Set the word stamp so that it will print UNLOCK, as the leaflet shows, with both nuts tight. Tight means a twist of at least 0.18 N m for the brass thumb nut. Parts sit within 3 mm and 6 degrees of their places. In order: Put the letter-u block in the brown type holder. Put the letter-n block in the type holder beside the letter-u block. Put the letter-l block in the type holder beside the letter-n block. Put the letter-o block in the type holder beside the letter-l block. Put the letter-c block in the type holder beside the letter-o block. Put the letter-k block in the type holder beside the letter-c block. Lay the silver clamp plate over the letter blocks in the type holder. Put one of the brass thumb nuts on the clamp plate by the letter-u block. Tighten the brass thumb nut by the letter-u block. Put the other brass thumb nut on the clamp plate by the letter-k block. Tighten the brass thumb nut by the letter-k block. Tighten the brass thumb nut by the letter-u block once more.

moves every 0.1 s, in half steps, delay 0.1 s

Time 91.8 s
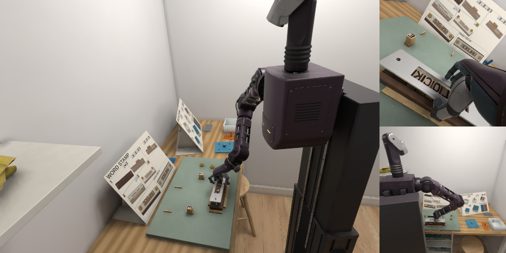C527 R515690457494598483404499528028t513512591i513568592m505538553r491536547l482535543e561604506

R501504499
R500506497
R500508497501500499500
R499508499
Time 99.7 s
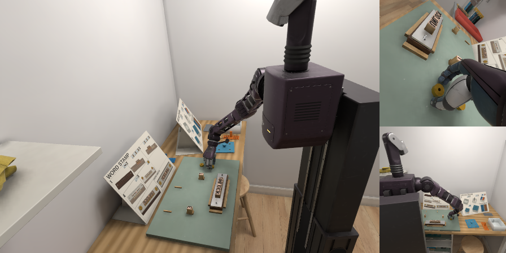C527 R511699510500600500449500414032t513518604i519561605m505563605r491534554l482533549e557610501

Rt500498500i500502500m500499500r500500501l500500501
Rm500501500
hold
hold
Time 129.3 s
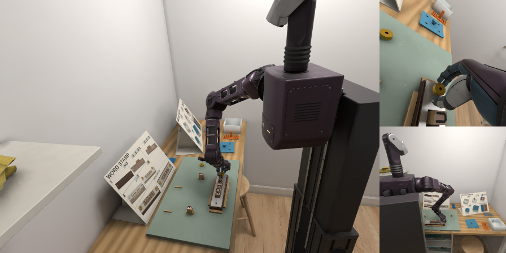C527 R522692482500600500560500580023t512522604i520557605m505557606r492534555l482533550e522595497

R500500500500506500500t500504500i499495500m500499500
R500500497500510500500t500499500
R500500497500522500500i500495500
R500500497500542500500t501506498i500498499m500495498
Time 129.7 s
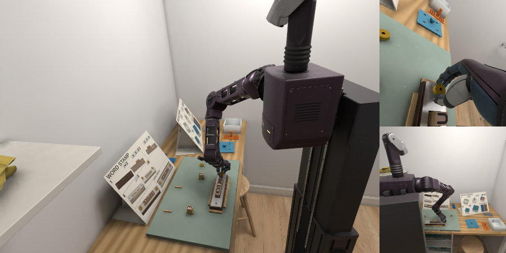C527 R521692482500600500567500574021t512522604i520554606m506557606r492534555l482533550e522595498

R501500499500574500500t502515496i499494498m499491497r500500498l500500498
R503500497500600500500l501500498
R503500497500614500500t501515496i498493498m499491497r500500497
R502500496500616500500t501517495i498492497m500490496l501500498
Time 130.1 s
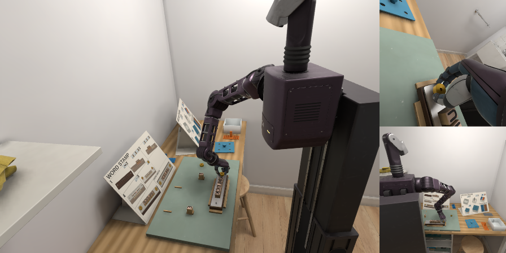C527 R522692482500600500598500520017t513525604i520554605m505556605r492534553l483533548e526595501

R500500497500616500500t501519494i498490497m500489496r500500498
R500500497499614501500t501521492i498489496m500488495r500500498l500500498
R502500496500614503500r500500498l500500498
R502500496501614501500r500500498
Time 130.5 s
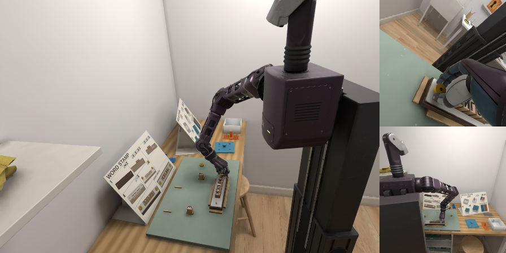C527 R522692483500600500581500442017t513525604i520553605m505555605r492534551l482533546e536594506

R499498496500614500500r500500498l500500498
R499498496499614501500
R499500496499616501500
R499500496499614501500t500522492i499490497r500501498l500501499
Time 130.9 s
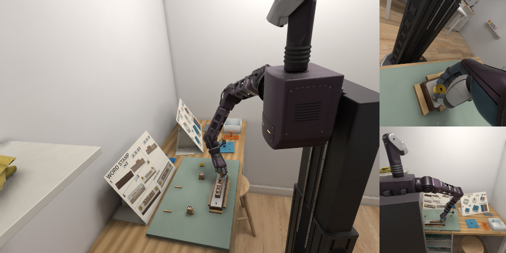C527 R522692482500600500513500401017t513525604i519553605m505555605r492534549l482533544e548591512

R497498494499616501500
R496498496501608501500
R496500496501592501500
R496500496500578500500
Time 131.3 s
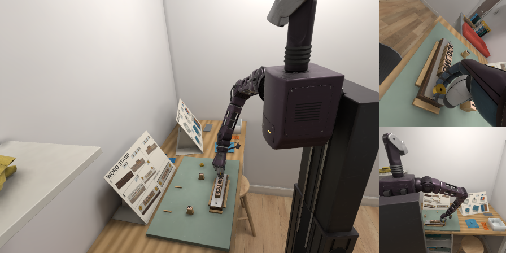C527 R522692482500600500441500419017t512524604i520552605m505555605r492534548l482534543e560589515

R496500496499570501500i498492497r499501499l500501499
R496500496499572501500
R497500497501574501500
R496500498501578501500
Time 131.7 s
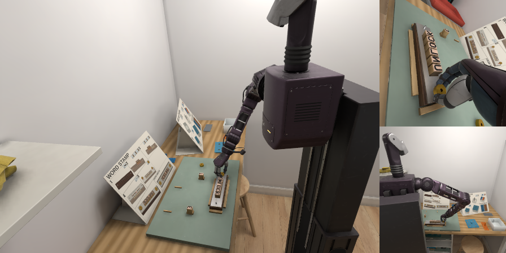C527 R522692482501600500409500458017t511524604i519552605m505555605r491535547l482535542e578595510

R496500498501592501500
R494500500501606501500e611588381
R496500501501614501500
R496500498503616503500
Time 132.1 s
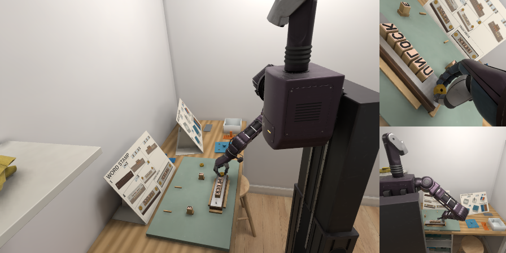C527 R522692482501600499404501527017t511524604i519552605m505555605r491535547l482535542e599612489

R496500498503616500500e520592323
R497500497503616500500e479574355
R497502497503616500500e449556406
R496500498501610501500e434550425
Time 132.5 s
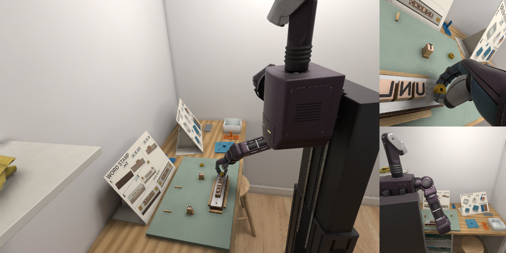C527 R522692482500600500454501589017t511525604i520553605m505556605r491535547l482535542e598627460

R496500498501576501500
R497500497501532499500
hold
hold
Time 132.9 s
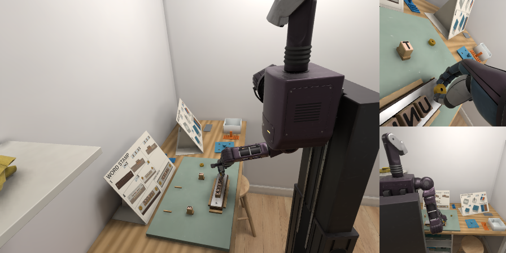C527 R522692482500600500487500599017t511525604i520553605m505556605r491535547l482535542e591631453

R497498497501498501500t502517494i499493498m499490496r500501500
R497498497501496501500t501507498i500497499m500496499
R497496497500490500500t500499500i500501500m500501500r500499500
R499490499500476500500t500497500i500503500m501503500r500499500
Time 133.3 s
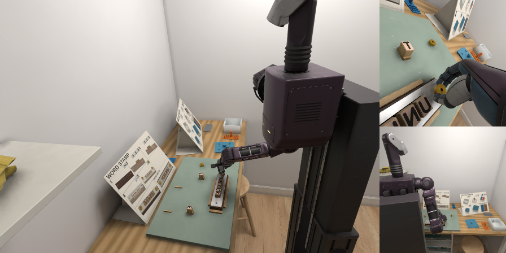C527 R522692482500600500484500599018t511524604i520554605m505557606r491536547l482535542e592631453

R499486499500440500500t500495500i500505500m500505500e542466570
R500484500500406500500t501494500i500506500m500505499r500499502l500500502e554442616
R501490499500388500500m500502500r500499505l500499502e541422644
R500496497500382500500t501498500r500499504l501498505
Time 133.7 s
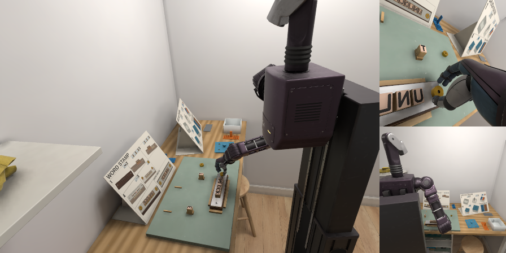C527 R522689482500600501433499574030t512519604i520559605m505562605r491534549l481535544e600621473

R500500497499380499500l500499503
R500500497499382499500m500499500r500501503
R499500496497380500500r500501503l500500501
R499498496497384500500r500500504l500500501
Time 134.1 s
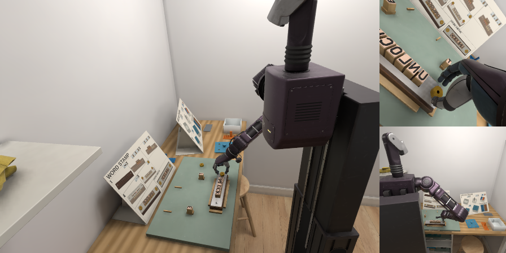C527 R522690481500600501400500500030t512518604i520560605m505561605r492534553l481533547e592603501

R499498501499396499500r500500502
R500498503499410499500l500500501
R500496503500416500500r500500501l501500501
R500496503500418500500l501500501e406464521
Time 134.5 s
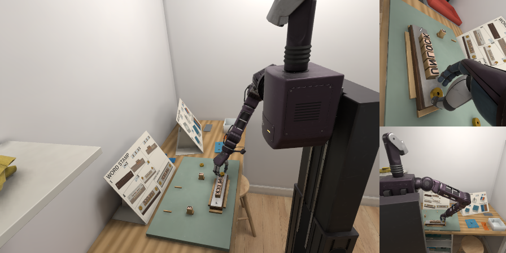C527 R522690481499600500422499437030t512518604i520560605m505560605r492534555l482533548e570590514

R501496504500416500500l501500501
R503500503500410497500l500500501e439496498
R501500504500400497500l500500501
R501500501502388496500
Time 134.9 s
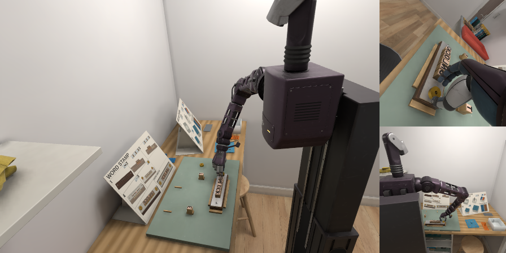C527 R522689482499600499474499403030t512518604i520560605m505560605r492534556l482533549e556588515

R500498500503382497500
R499498501501380499500
R499500501501380499500
R497500500501382499500
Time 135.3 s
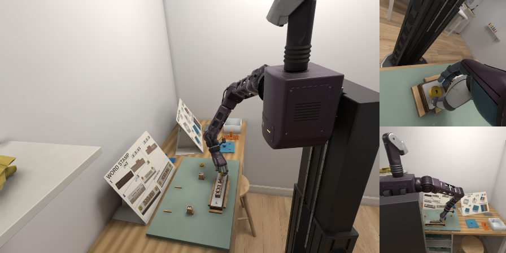C527 R523689482500600499554500416030t512518604i520560605m505560605r492534556l482533550e545593510

R497500500503382500500e439514472
R497498500503382500500
R496498498501380499500e439500472
R497500497501380499500e431492468
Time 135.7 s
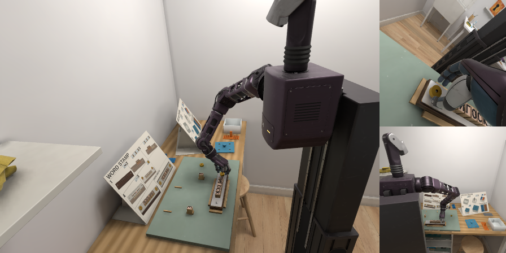C527 R523689482500600499599500483030t512518604i520560605m505560605r492534556l482533550e534595505

R496504498503382500500e431488466
R497508500503382500500e441494465
R499512499501382499500e456502467
R499512499500398500500
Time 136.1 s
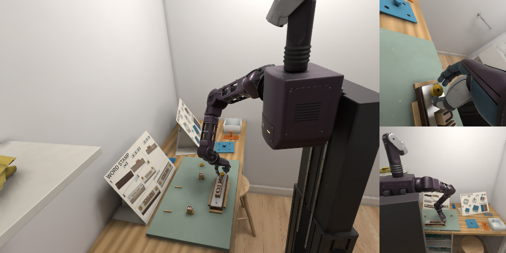C527 R522691482500600500579500562030t512518604i520560605m505560605r492534556l482533550e522593498

R497506497500442500500
hold
R500498497501498501500
hold
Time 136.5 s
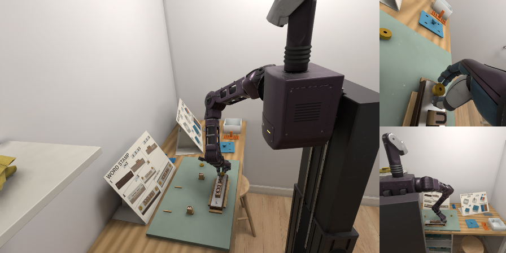C527 R522692482500600500560500580030t512518604i520560605m505560605r492534556l482533550e520594497

R500500497500500500500
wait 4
R501498499
R503500500
R503500500
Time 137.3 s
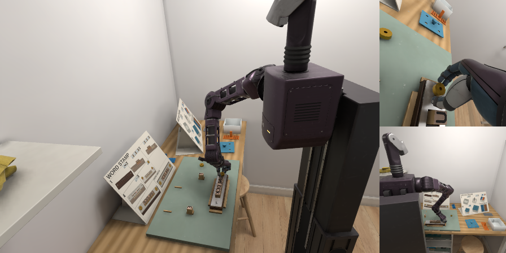C527 R522692482500600500560500580030t512518604i520560605m505560605r492534556l482533550e520594497

R503500500
hold
hold
Rt500503500i500498500m500496500
R499500499500502500500t500504500i500496500m500495500
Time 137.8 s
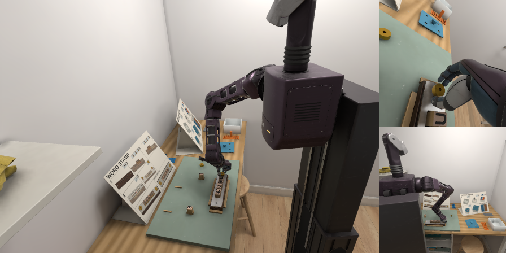C527 R522692483500600500560500580030t512518604i520560605m505560605r492534556l482533550e521594497

R499500499500504500500m500495500
R499500499500508500500t500504500i500496500m500495500
R500500497500520500500t500503500i500496500m500499499
R500500497500538500500t500504500i500496500m500500499
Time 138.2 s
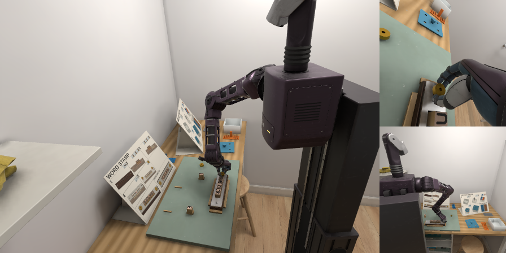C527 R522692483500600500564500577021t512522604i520556605m505556606r492534556l482533550e521594497

R501500499500568500500t501503500i500499500m500497499
R501500499500596500500t502511497i499496499m500492498r500500498l500500499
R500498500500612500500t503517495i499493498m499490497l500500498
R501498501500616500500t504519493i498491497m499490496r500500497l501500498
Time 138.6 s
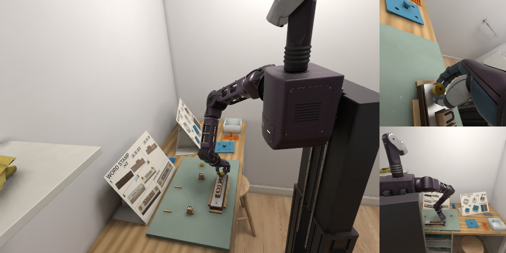C527 R522692482500600500594500534018t511524604i520555605m506554605r492534555l482533549e525594500

R503498500500616500500t504521493i498490497m499490496l501500498
R503498500500616500500t505521492r500500498l501501498
R504498499500616500500r500500498l500500498
R504498499501616501500r500500498l500500498
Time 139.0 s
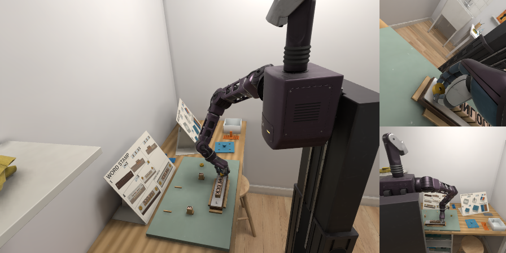C527 R522692482500600500589500455017t512524604i519554605m505553605r492534552l483534547e534594506

R503498497501616501500e552484531
R503498497500618500500t503521492i499490496r500500498l500500498
R503498497499618501500
R503498497499616501500
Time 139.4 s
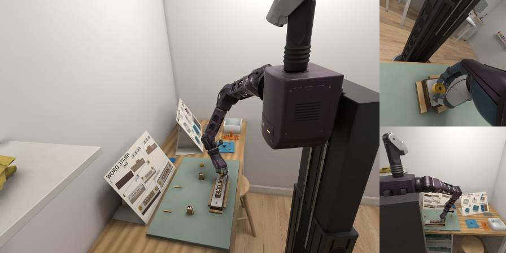C527 R522692482500600500527500404017t512524604i519554605m505553605r492534550l482534545e545590512

R503498494499614501500i499490497r500501498l500501499
R500498494500614500500
R502498496500598500500
R502498496500578500500
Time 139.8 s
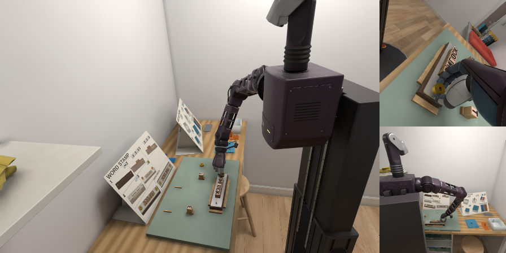C527 R522692482500600500450500413016t512525604i520554605m505553605r492535548l482534543e559589515

R502498496500568500500r500501499l500501499
R500500494500568500500
R502500493501570501500
R500498494501574501500
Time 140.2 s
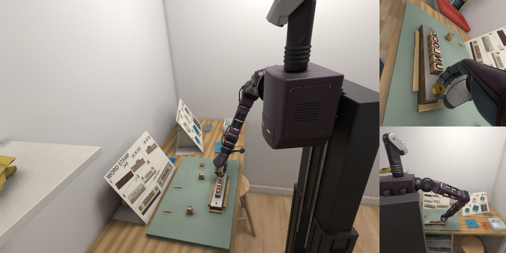C527 R522693482501600500415500447016t511524604i520554605m505553605r492535547l482535542e576595511

R500498494501582501500
R499498496501598501500e622584384
R499498496501610501500
R499498499501616501500
